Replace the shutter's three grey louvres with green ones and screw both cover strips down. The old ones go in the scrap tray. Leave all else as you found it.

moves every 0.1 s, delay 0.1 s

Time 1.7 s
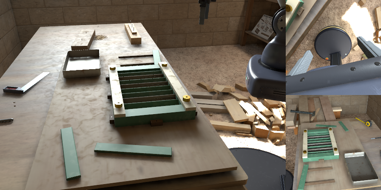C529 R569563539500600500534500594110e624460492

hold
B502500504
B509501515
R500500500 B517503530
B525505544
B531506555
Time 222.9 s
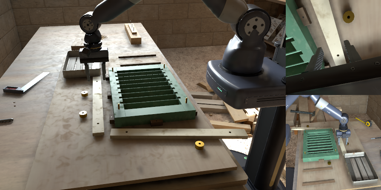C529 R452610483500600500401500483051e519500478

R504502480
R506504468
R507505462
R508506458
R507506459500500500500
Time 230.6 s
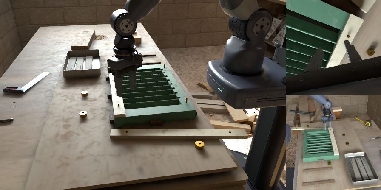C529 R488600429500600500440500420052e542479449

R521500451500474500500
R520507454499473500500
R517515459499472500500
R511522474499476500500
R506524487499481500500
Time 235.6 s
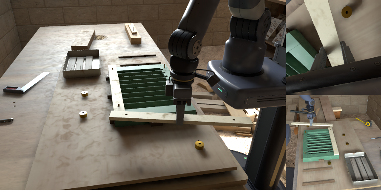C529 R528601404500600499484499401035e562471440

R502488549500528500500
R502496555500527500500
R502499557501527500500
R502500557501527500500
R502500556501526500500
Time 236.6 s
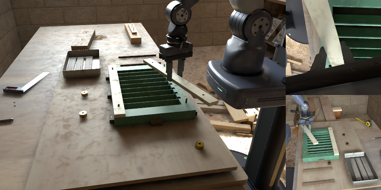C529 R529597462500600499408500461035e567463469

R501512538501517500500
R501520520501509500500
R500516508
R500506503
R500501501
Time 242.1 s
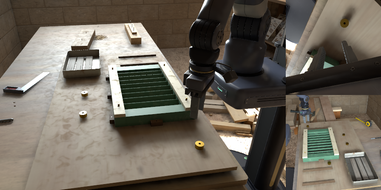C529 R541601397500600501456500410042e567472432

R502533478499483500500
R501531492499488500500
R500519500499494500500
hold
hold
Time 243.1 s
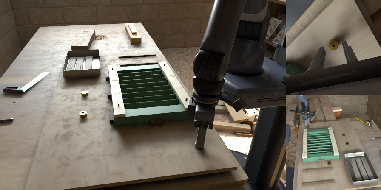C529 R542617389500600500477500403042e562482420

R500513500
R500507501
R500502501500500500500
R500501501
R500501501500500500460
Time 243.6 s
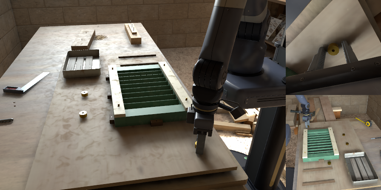C529 R542620389500600500478500403042e560485418

R500501501500500500460
R500501501500500500462
hold
hold
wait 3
R500488501500499500500
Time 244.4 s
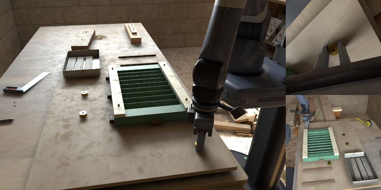C529 R542620388500600500478499403023e560485418

R500474501500497500500
R500460502500494500500
R500454507500490500500
R500461522500488500500
R500474537500487499500
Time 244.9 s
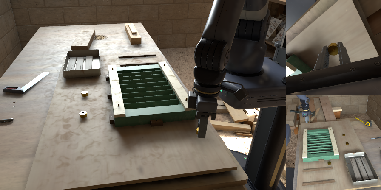C529 R542603391499600499489499401023e568472431

R500487548501487499500
R500496551501488500500
R500500552500489500500
R500500552500489500500
R500501552500489500500
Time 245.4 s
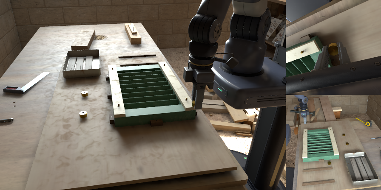C529 R541599416501600499512499401023e569466447

R500502551501489501500
R500507540501490501500
R500510527501492500500
R500509514500495500500
R499504505
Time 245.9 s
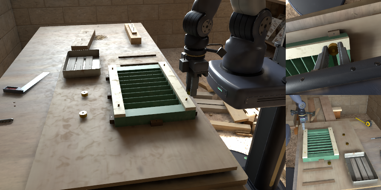C529 R541602437500600500529500404023e566465454

R500501501
hold
hold
hold
R495503499
R491507497
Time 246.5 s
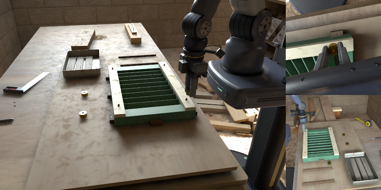C529 R540603437500600500530500405023e565465453

R493507497
R497506499
R500505501
R500505501
hold
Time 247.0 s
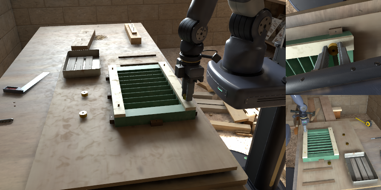C529 R538607436500600500530500405023e560468450

hold
R500500501
hold
R500500501500504500500
R500500501500523500500
R500500501501544500500
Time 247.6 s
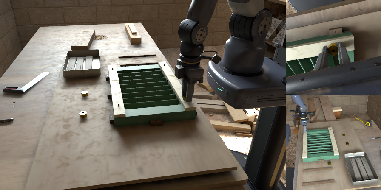C529 R538607436500600500515500401023e560468450

R500500501501553500500
R500500501500556500500
R500500501500555500500
R500500501501556500500
R500500501501556500500
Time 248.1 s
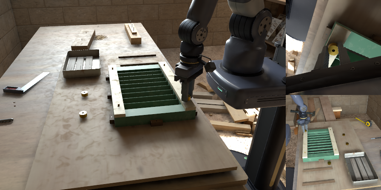C529 R538607436500600500424500435023e560468450

R500500501500557500500
R500500501500556500500
R501500501501556500500
R501500502501556500500
R501500502500555500500
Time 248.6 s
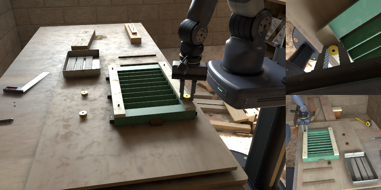C529 R538607436499600500406500533023e560468450

R501500502500556500500
R501500501500557499500
R502500501500557500500
R502500501501555500500
R502500501500555499500
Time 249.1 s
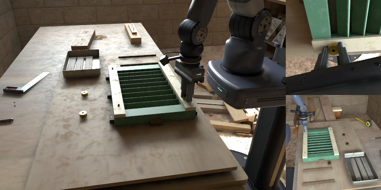C529 R538607436499600500481500598023e560468450

R502500501500556500500
R502500501500555500500
R502500500500557499500
R502500500500557499500
R502500500500556500500
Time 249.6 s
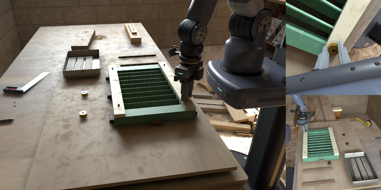C529 R538607436500600500576500566023e560468450

R502500500500556500500
R501500500500556500500
R501500500500556500500
R501500500500556500500
R501500500500557500500
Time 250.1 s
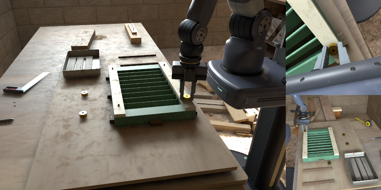C529 R538607437500600500595500468023e560468450

R501500500500553500500
R500500500500533500500
R500500500500512500500
hold
hold
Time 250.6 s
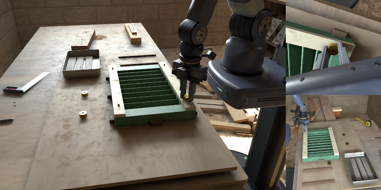C529 R538607436500600500568500426023e560468450

R500500500500500500510
hold
hold
hold
R501500501500496500500
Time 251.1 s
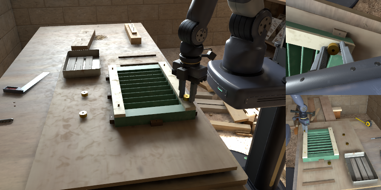C529 R538607436500600500568500426033e560468450

R501500501500477500500
R500500500500456500500
R500499500500446500500
R500499501500445499500
R500499501500443499500
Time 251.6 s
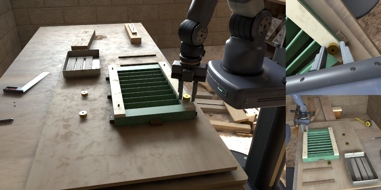C529 R538607436500600500600500492033e560468450

R500500501499443500500
R500500501499444500500
R501499501500445500500
R500499500500443500500
R500500500500445500500
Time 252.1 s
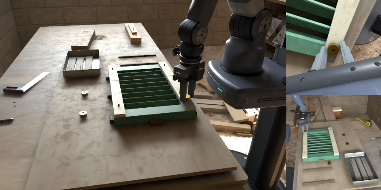C529 R538607436500600500556500583033e560468450

R500500501500445499500
R501500501500444499500
R500499501499443500500
R500499501499444500500
R500499501500444500500
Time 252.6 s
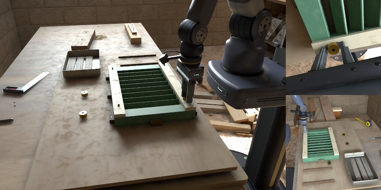C529 R538607436500600500456500590033e560468450

R500500500500445500500
R501500500500443500500
R501500501500444500500
R500499501500445500500
R500499501500444500500
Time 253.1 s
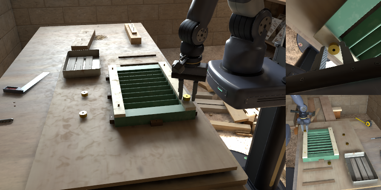C529 R538607436500600500400500508033e560468450

R500500501500444500500
R500500501500443499500
R500499500500443499500
R500499500499445500500
R500500501499445500500
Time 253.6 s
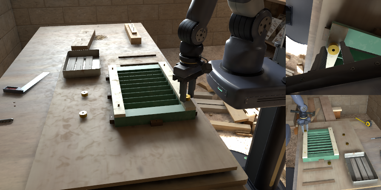C529 R538607436500600500444500417033e560468450

R501500501500449500500
R501499501500467500500
hold
R500500501
R500500500500500500467
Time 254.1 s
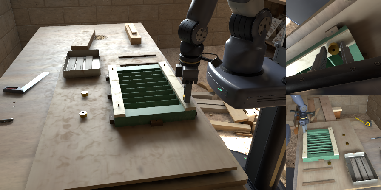C529 R538607436500600500490500401033e560468450

hold
hold
hold
R500500501500504500500
R500500501500523500500
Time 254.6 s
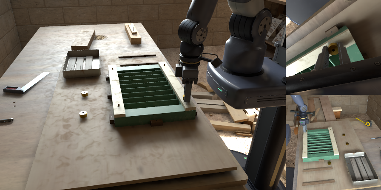C529 R538607436500600500488500401023e560468450

R500500501500544500500
R500500501500554500500
R500500501500556500500
R500500501501557500500
R500500501501556500500
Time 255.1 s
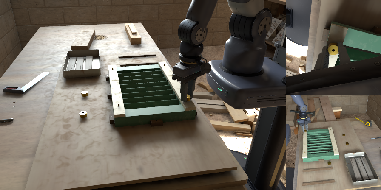C529 R538607436500600500413500451023e560468450

R500500501501557500500
R501500501501556500500
R501500502501557500500
R501500502501556500500
R501500502501556500500
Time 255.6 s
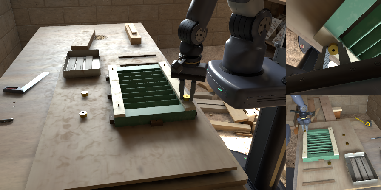C529 R538607436500600500414500551023e560468450

R501500501501556500500
R501500501501556500500
R502500501501555500500
R502500501501556500500
R502500501501557500500
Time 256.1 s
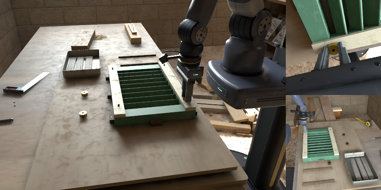C529 R538607436500600500500500600023e560468450

R502500501501557500500
R502500501500556500500
R502500500500556500500
R502500500500556499500
R501500500500555500500
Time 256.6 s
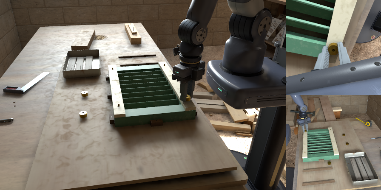C529 R538607436500600500587500549023e560468450

R501500500500556500500
R501500500500556500500
R501500500500557500500
R501500500500556500500
R501500500500552500500
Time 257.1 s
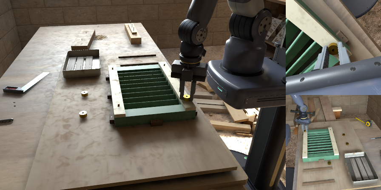C529 R538607436500600500586500449023e560468450

R501500500500533500500
R500500500500512500500
hold
hold
R500500500500500500510
hold
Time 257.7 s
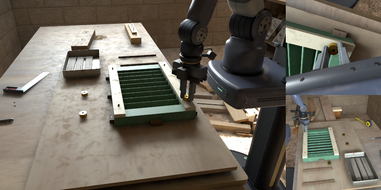C529 R538607436500600500568500426023e560468450

hold
hold
R501499501500488500500
R501499501500465500500
R500500501500449499500
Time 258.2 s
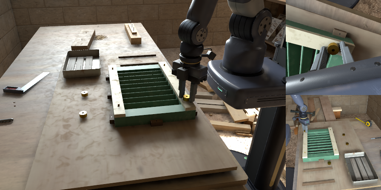C529 R538607436500600500577500436033e560468450

R500500501500445499500
R500500501500445500500
R501499500499445500500
R500499500499444500500
R500500501500444500500
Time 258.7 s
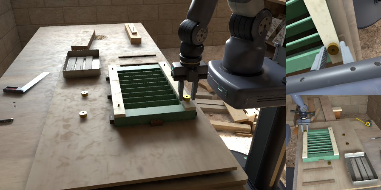C529 R538607436500600500594500534033e560468450

R500500501500444500500
R500500501500445499500
R500500501500444500500
R501500501499443500500
R501499500500444500500
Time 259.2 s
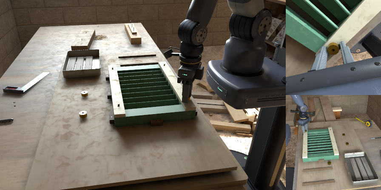C529 R538607436500600500518500598033e560468450

R500499500500445500500
R500500500500445499500
R500500501500443499500
R500500501500444500500
R500499501499444500500
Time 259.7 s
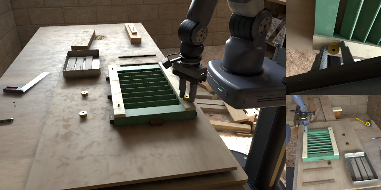C529 R538607436500600500424500565033e560468450

R500499501499444500500
R500500501500444500500
R501500501500444500500
R501500500500444500500
R500499501500445500500
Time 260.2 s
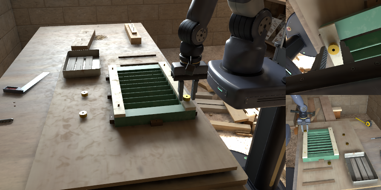C529 R538607436500600500406500467033e560468450

R500499501500444500500
R500500501499445500500
R500500500499444500500
R500500500500456500500
R500500501500478500500
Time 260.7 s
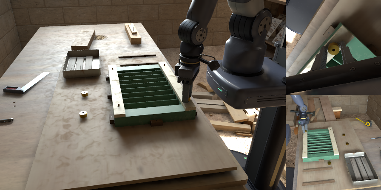C529 R538607436500600500479500402033e560468450

R501500501
hold
R500499500500500500467
hold
hold
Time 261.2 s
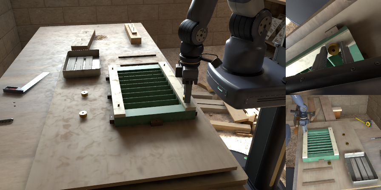C529 R538607436500600500490500400028e560468450

hold
R500500501500513500500
R500500501500535500500
R500500501500550500500
R500500501501555500500
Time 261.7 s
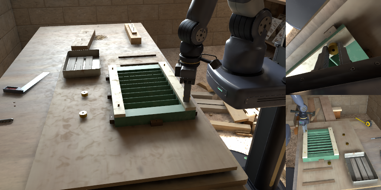C529 R538607436500600500458500409023e560468450

R500500501501556500500
R501500501501557500500
R501500501501556500500
R501500501501556500500
R501500501501556500500
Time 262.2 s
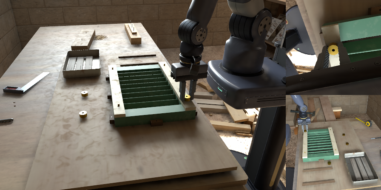C529 R538607436500600499400500491023e560468450

R501500501501555500500
R501500501501555500500
R501500501500556500500
R501500501500556500500
R501500501500556500500
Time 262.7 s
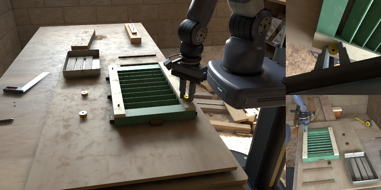C529 R538607436500600500443500582023e560468450

R501500501500555500500
R501500501501555500500
R502500501501556500500
R502500501500556500500
R502500501500556500500
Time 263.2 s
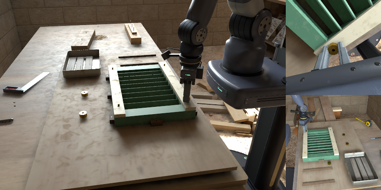C529 R538607436500600500541500591023e560468450

R501500501500557500500
R501500500500556500500
R501500500501556500500
R501500500501556500500
R501500500500555500500
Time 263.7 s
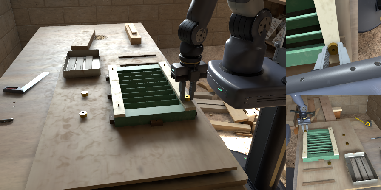C529 R538607436500600500600500509023e560468450

R501500500500556500500
R501500500500557500500
R501500500500544500500
R501500500500521500500
R501500500500506500500
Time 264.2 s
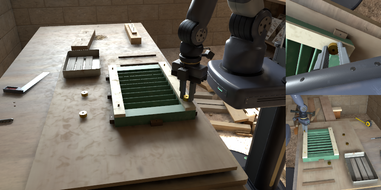C529 R538607436500600500569500427023e560468450

hold
hold
R501500500500499500510
hold
hold
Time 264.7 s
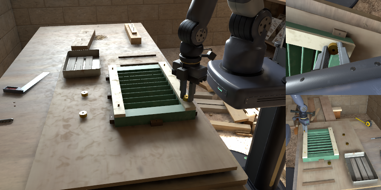C529 R538607436500600500567500426031e560468450

hold
R500499501500487500500
R500499501500465500500
R500500501500450500500
R500500501500444500500
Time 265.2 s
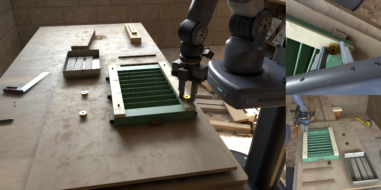C529 R538607436500600500588500453033e560468450

R500500501499445500500
R500499500499444499500
R500499500500444499500
R500500501500443500500
R500500501499444500500
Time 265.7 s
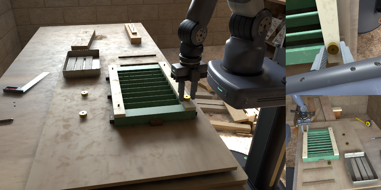C529 R538607436500600500585500552033e560468450

R500500501499444500500
R500499500500443500500
R501500501500443500500
R500500501500443500500
R500500501500445500500
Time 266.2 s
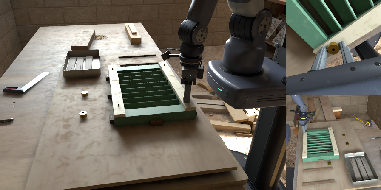C529 R538608436500600500497500600033e560468450

R500499500500444500500
R500499500500444500500
R500500501500444499500
R500500501500443499500
R501500501499445500500
